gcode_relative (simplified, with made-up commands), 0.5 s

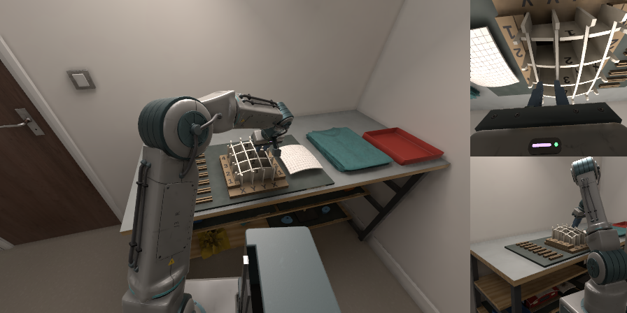R -219 -540 137, 9 -45 -89, 98 19 0, 22. Base. Head -93 39. Camera -80 64 592, -4 -77 -63, -100 5 0

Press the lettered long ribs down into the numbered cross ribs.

G91 G1 X-36.6 Y-6.9 Z-15.8
